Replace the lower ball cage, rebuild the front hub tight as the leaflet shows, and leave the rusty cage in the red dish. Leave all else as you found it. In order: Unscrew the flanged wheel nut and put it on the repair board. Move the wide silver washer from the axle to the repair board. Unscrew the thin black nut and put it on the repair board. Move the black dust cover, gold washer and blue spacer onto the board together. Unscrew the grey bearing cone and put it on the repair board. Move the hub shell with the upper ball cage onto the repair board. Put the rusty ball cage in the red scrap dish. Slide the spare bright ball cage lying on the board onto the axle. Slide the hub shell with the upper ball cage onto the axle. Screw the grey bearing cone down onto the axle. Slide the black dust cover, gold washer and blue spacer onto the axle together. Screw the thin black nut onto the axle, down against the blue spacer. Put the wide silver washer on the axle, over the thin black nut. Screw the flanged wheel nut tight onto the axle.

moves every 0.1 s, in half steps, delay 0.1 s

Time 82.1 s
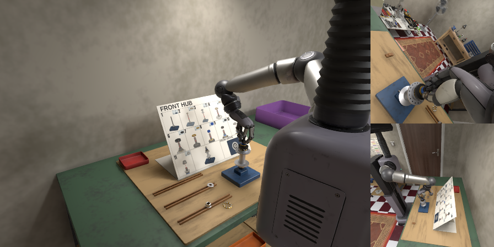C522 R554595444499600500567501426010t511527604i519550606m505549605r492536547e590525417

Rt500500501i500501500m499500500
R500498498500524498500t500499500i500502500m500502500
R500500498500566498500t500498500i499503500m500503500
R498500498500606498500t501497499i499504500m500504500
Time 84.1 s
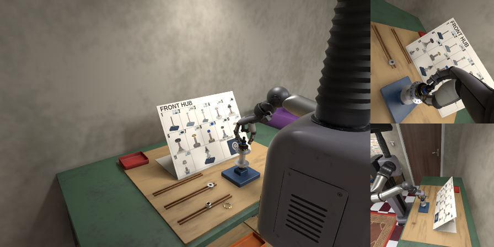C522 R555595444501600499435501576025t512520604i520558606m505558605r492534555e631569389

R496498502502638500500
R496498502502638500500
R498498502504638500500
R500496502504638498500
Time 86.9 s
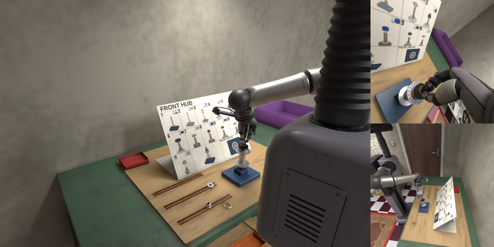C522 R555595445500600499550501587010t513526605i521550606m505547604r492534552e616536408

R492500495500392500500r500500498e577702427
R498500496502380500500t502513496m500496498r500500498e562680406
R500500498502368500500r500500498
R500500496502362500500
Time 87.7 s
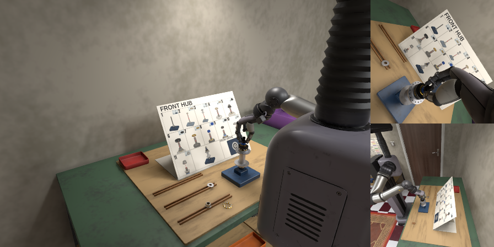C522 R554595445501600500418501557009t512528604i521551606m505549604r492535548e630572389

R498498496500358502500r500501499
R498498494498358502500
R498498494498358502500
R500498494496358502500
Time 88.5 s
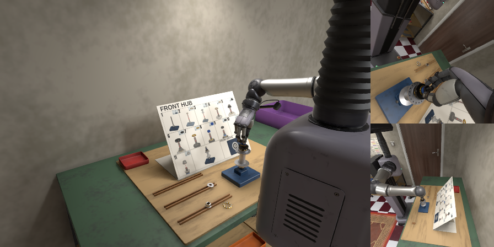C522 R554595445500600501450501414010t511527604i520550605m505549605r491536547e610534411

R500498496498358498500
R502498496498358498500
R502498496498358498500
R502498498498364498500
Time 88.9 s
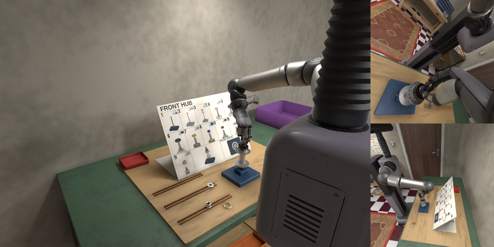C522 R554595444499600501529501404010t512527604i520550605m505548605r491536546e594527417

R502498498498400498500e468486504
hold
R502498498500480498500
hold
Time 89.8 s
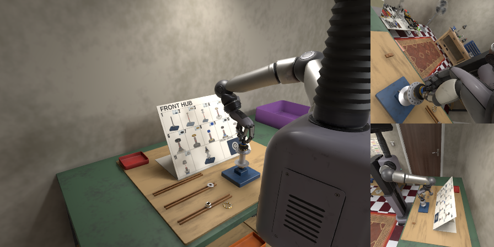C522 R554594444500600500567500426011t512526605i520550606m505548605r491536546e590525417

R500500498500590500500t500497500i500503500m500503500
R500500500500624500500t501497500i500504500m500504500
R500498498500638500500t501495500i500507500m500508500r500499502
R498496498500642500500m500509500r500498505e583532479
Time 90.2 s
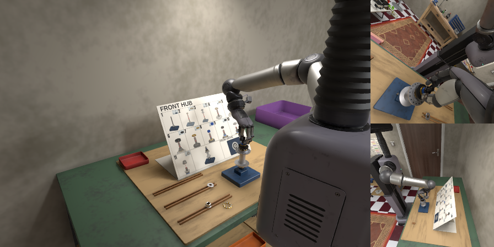C522 R555595445499600501514501401019t512522605i520554606m505553605r491536547e596528416

R498496496498642500500t501498500r501498506
R498498496498640500500m500502500r501498505
R498498496498640500500t500501500r500499504
R496500496498638502500r500500503e615656429
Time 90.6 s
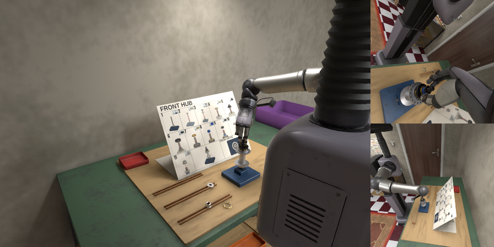C522 R555595445501600501437501422026t513520605i520558606m505559605r492534553e614537410

R492500496498640502500
R496498498500642502500
R500496500500644500500
R502496500500642500500
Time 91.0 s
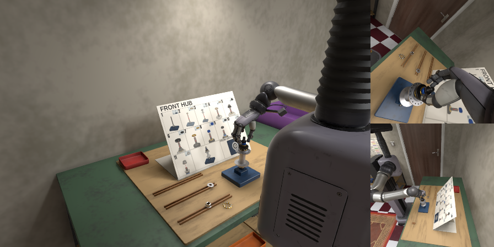C522 R554595444501600500400501492025t512520605i520558606m505558605r492534555e627564396

R500498500500642502500e528550438
R500498500500642502500
R498498500502642502500e507512482
R498496500502640500500
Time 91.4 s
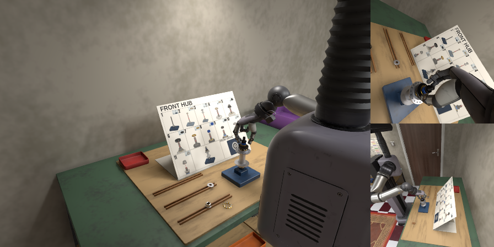C522 R555595444501600499426501568025t512520605i520558606m505558605r492534555e631570388

R496498500502640500500
R496496502502642500500
R496498502502642500500
R498498502504642500500
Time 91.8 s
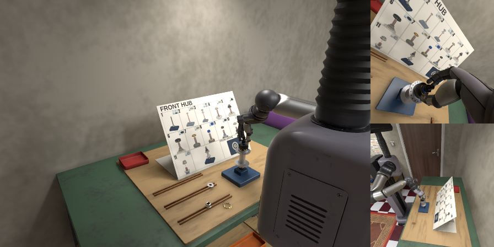C522 R554595444500600498498502600025t512520605i520558606m505558605r492534555e627559398

R500496502504634500500e406332586
R500494500504598498500
R500494500504554498500
hold
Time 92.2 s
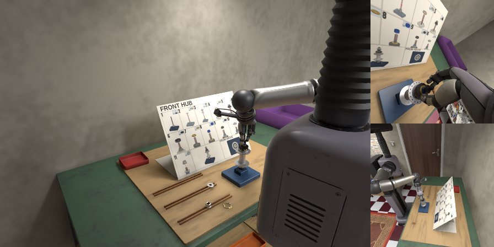C522 R554595444500600500556500583025t512520605i520558606m505558605r492534555e614536410

hold
hold
hold
Rt500506500i499494500m500495500
R500498498
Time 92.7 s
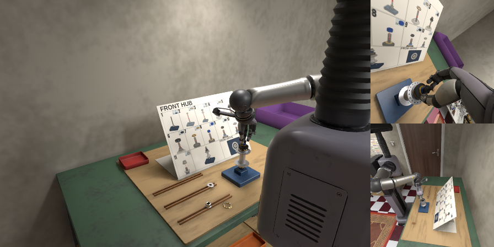C522 R554595444500600500558500581025t512521605i520558606m505558605r492534555e613536410

Rt500506500i500494500m500495500
Rt500506500i500494500m500495500
Rt500501500m500495500
R498500500i500499499m500495500
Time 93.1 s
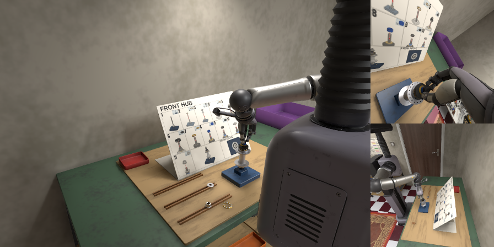C522 R554594444500600500558500582014t512526605i520552606m505552605r492534555e614536410

Rm500495500
R498500498500496500500t501507498i499495499m500499499
R498498498500472500500t501512497i499493499m500498498r500500499
R498498498500442500500t502513497r500500497
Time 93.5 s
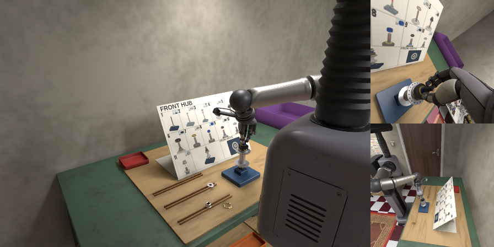C522 R555595444500600500557500582012t512525605i520551606m505549606r492534555e615537409

R498498498498406502500i499493498m500497498
R496498498500382502500t501510497e576676413
R498498498502368500500t501510497i498492497r500500498
R498498498504362500500t502511497i498491497m500495498r500500498
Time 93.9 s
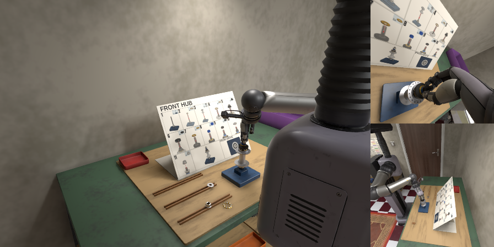C522 R554595444499600498507502600010t512528605i521551606m505550605r492534552e626562398

R498498498504358500500t502512496r500500498e529576426
R498498498502358500500i498490497m500494498r500500498
R498498498502358502500r500500498e503514486
R498498498500358502500r500501498
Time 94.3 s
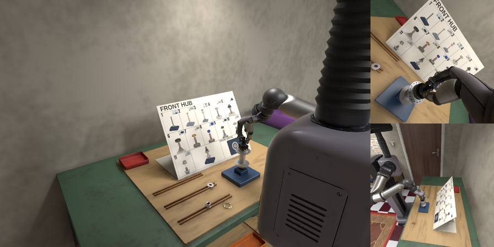C522 R555595445501600499432501573010t512528604i520551606m505550605r492534550e630571389

R498496496500358502500t503512497r500501498e483470539
R498496496500356502500
R498496496500356502500e469402574
R498496494498356502500r500501499
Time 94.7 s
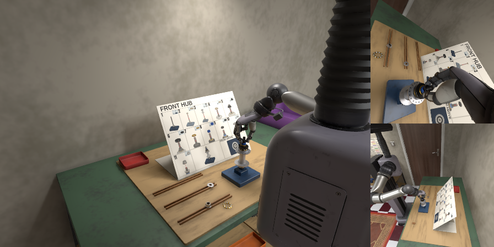C522 R554595445501600500400501500010t512528605i520551606m505550605r492535548e627563397

R500496494498358500500
R502496496498360500500
R502496496498360500500
R500496496498358500500
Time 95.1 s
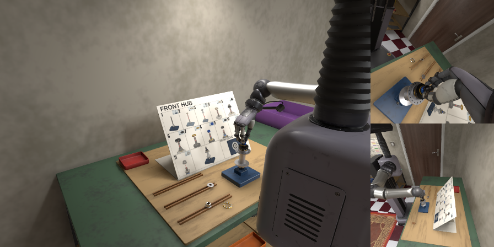C522 R554594445500600501432501426010t511527605i520551606m505550605r492536547e613537410

R500496496498358500500
R500496496498366498500
R500496496498404498500
R500496496498446498500
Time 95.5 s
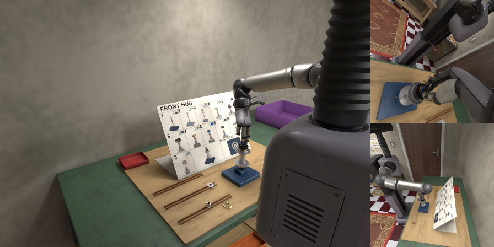C522 R554594445499600501505501400010t511527605i520550606m505549605r492536547e596528416

R502496496
hold
hold
Rt504514496i499492497
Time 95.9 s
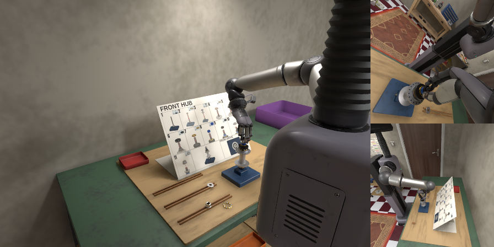C522 R554594445499600500520500402010t511527605i520550606m505549605r492536547e595528417

R502494496t504513496m499496498
R502486496t504512496i499493497
R502476496t504511497
R500464496i498494498m500497499
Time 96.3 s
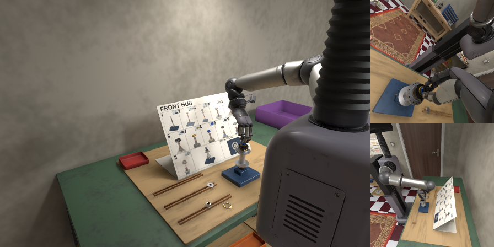C522 R554593445499600500520500402010t511527605i521550606m504549605r492536547e595527416

R493458488500498498500t504511497
R480456473500494498500
R459464451500488498500t503509497i499494498m501499499r500500501
R434480428500486498500t501507498
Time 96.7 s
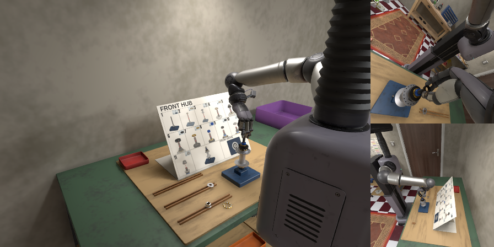C522 R553587442500600500522500403010t513527605i520551606m505549605r492536547e595525415

R417496411500484500500i499494498r500499502
R412504402500484500500m500499500r500499502e464484504
R412512400500486500500t501508498i499493498
R414522402500486500500t501509498m500498500
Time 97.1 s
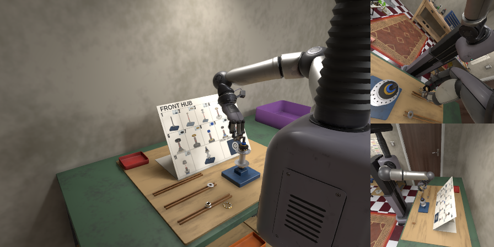C522 R540586428500600500531500405011t513527605i520551606m505549605r492535549e589521416

R418538405500484500500
R422556411498482500500m500498499r500501499
R427574417498480502500
R435588426498480502500t500509497
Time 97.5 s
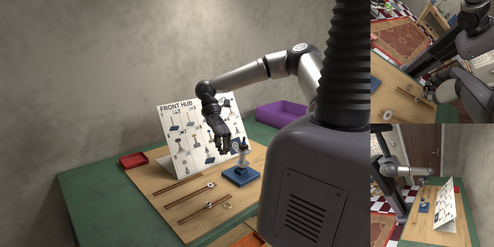C522 R526593413501600500540500409011t513527605i521551606m505549605r492536549e576520417

R440598432500480502500
R444602436500480500500
R446604438500480502500
R450604441500482502500
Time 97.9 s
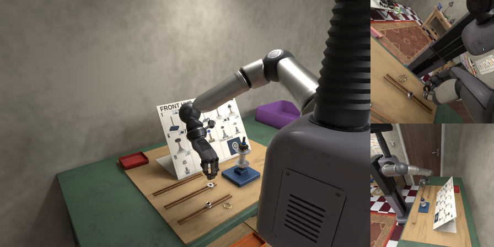C522 R516609402501600500551500414010t512527605i521551606m505549605r492536548e560527417

R461598453500486502500
R476590468
R487572483
R497548492
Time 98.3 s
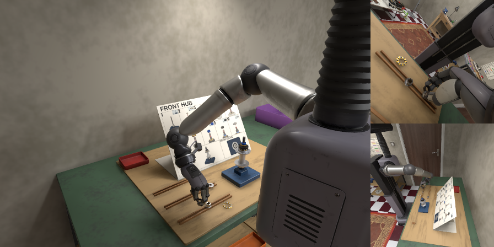C522 R510626395500600500558500418010t512527605i521551606m505549605r492536548e549536416

R498526498t502508498
R500512498t502506498i499494498
Rr500499501
R500504500t501508498
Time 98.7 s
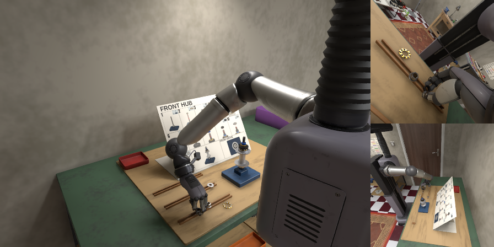C522 R509631394500600500558500418011t513526605i521551606m505549604r492536548e548538416

Rt501509498
Rt501510498i498494498
Rr500500499
hold
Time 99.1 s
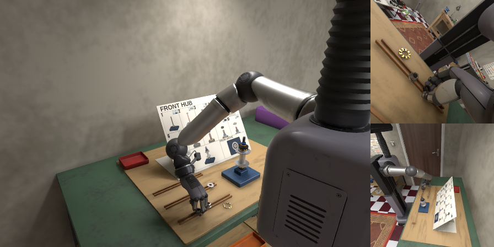C522 R509631394500600500558500418010t513526605i521550606m505549604r492535549e548538416

Rt501507498i499495498m500499500
Rt500502499i500498499r500500501
R498502500502498500500t500499500i500501500m500501500r500500501
Rt500498500i500502500m500502500
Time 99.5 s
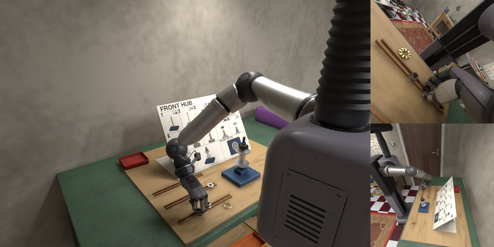C522 R509631394500600499558500418012t512526605i521551606m505549604r492535549e548538416

R498498500t500497500i500504500m500504500
R500480500500500500500t500496500i500504500m500505501
R502458502500504500500t500490500i500512500m500515502r500499503e520478505
R519438519500518500500t500488500i499514500m500516502r500499504e549464513
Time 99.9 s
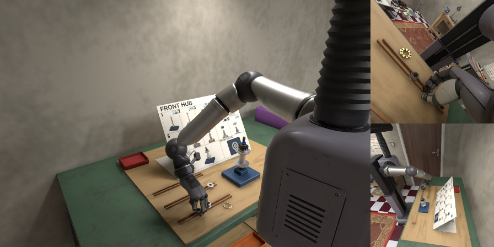C522 R509629395500600500558500419019t512522605i521555606m505553604r492535549e549537416

R536428536500534500500r500499504e581458519
R553420555500548500500m500506500r500500503e609458521
R560414564500554500500i500501500r500500502
R566410568500558498500r500500502
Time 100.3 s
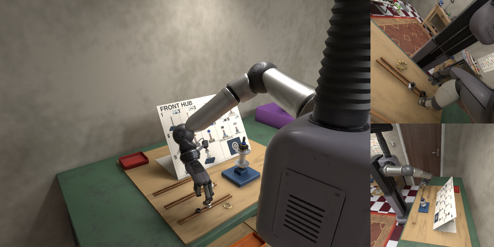C522 R515617402499600500541500409044t512512605i520568606m505567605r492534554e565529419

R566408568500560498500
R564410568500560498500
R564410568500560500500
R564410568498558500500
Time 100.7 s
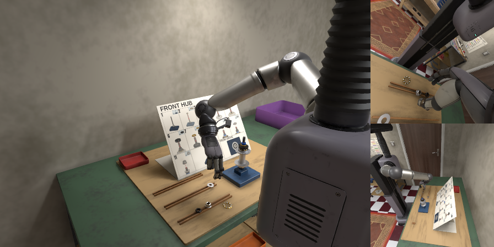C522 R526602414500600501507501400044t512511605i520567606m505568605r492534556e586524418

R566412568498560500500
R564424568500564498500
R562440566500572498500
R554462558500584498500
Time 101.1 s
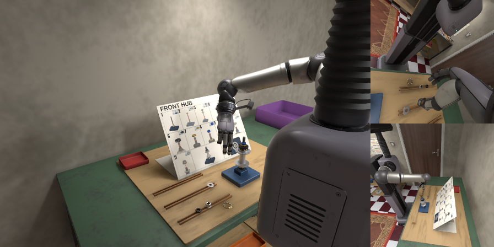C522 R537588426499600500471500404044t512511605i520567606m505568605r492534556e604526413

R545478549500594500500e598594464
R537492542500602500500e591630460
R536498540500604500500e577646457
R536502540500606500500e559634450
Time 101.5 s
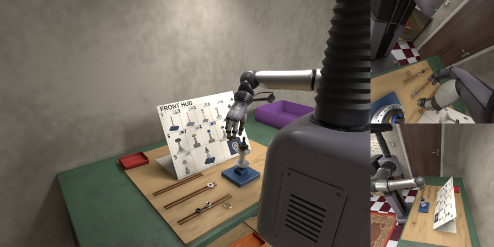C522 R546585435500600500426500433044t512511605i520567606m505568605r492534556e620545406

R539506543498606498500e545612447
R541504543500604498500
R536504538500596500500
R524502526500568500500
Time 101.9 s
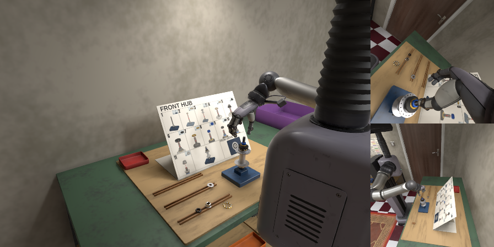C522 R552585442500600500401500487044t512511605i520567606m505568605r492534556e627562397

hold
hold
R498500500
hold
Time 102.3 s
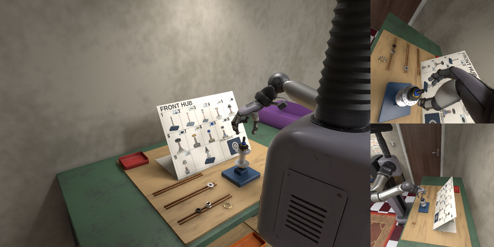C522 R555586444500600500401500510044t512511605i520567606m505568605r492534556e628564395

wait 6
R496500498
hold
hold
hold
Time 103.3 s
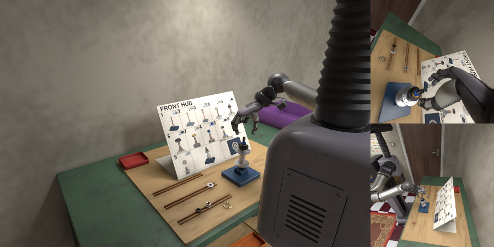C522 R554586444500600500400500510044t512511605i520567606m505568605r492534556e628564395

R496516500
R494534500
R494552500
R496560500
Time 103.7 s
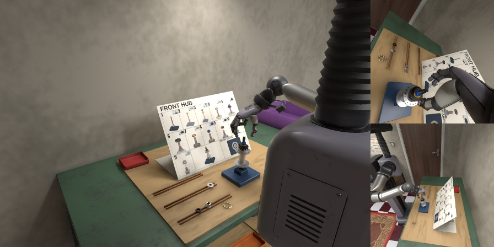C522 R554590444500600500400500510044t512511605i520567606m505568605r492534556e628564395

R498560498e503518488
R500550498e501518490
R498532498
hold
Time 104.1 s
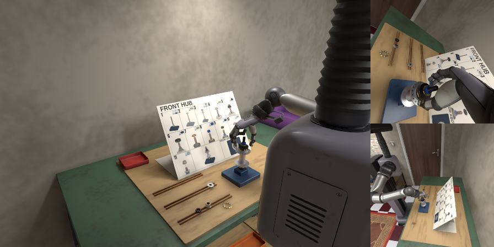C522 R554599444500600500400500510044t512511605i520567606m505568605r492534556e628567393

hold
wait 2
Rt500505500i500495500m500495500
hold
Rt500505499i500495499m500495500
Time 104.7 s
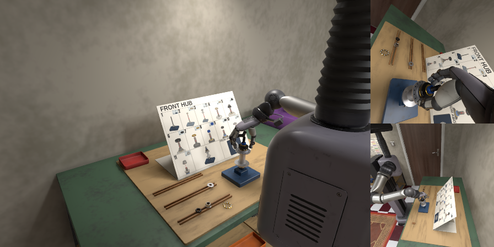C522 R554600444500600500400500510040t512513605i520565606m505565605r492534556e629567393

Rt500505499i500494499m500495500
Rt500502500i500494500m500495500
Rt500499500m500495500
Rt500502500i500501500m500499500
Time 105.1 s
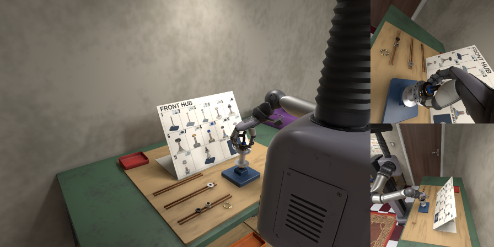C522 R554600444500600500400500510032t512515605i520559605m505560605r492534556e629567393

Rt501508498i500500499m500499499r500500499
Rt501512498i499499499m500499499r500500497
Rt501509499m500497499
R498494500t501509499i499496500m500495499
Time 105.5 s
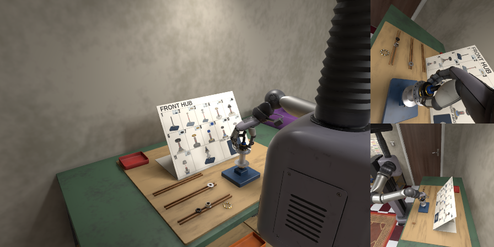C522 R554600444500600500400500510031t513517604i520560605m505561605r492534554e629567393

R498488500r500500498
R498478500t500508499r500500498
R498468498i500496499r500500498
R498464498
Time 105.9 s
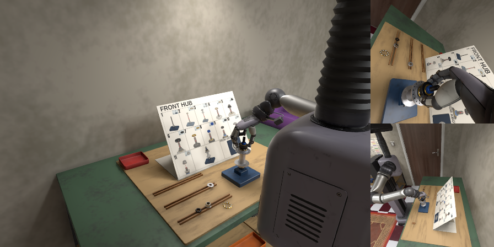C522 R554598445500600500400500510030t513517604i520560606m505560605r492534551e628566394

R498464498r500500498
R498470498
R498474500
R498476500r500501498
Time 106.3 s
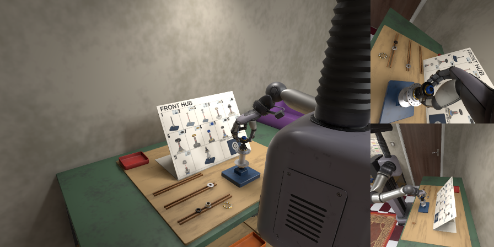C522 R554593444500600500400500510030t512517605i520559605m505560605r492534549e628565394

R498472500
R492468495500512500500
R483464489500534500500
R465472480500554500500r500501499
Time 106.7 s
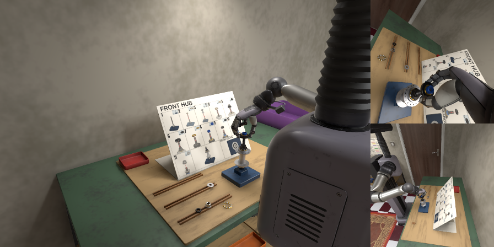C522 R553588444500600500401500513030t512517605i520559605m505560605r492535548e628564395

R444484468500566500500
R427498457500570500500
R417506453502570500500
R415514452502572502500
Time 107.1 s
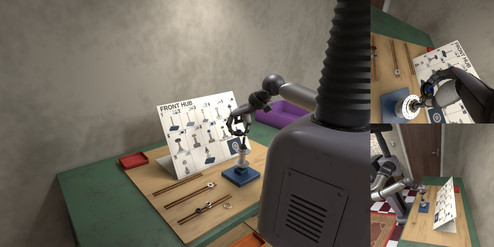C522 R544586439501600500413501548030t512517605i520559605m505560605r492536547e628560397

R417522453502574502500
R421534455500564502500
R426546459500542502500
R436560464
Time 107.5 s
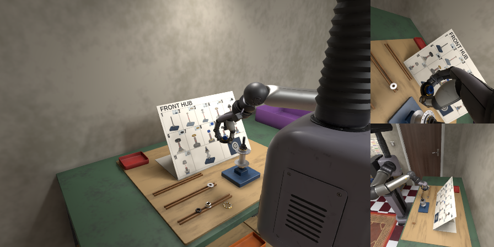C522 R531590432501600500438500578030t512517605i520559605m505560605r492536547e619544407

R446570468
R452578471
R456582473
R457584475
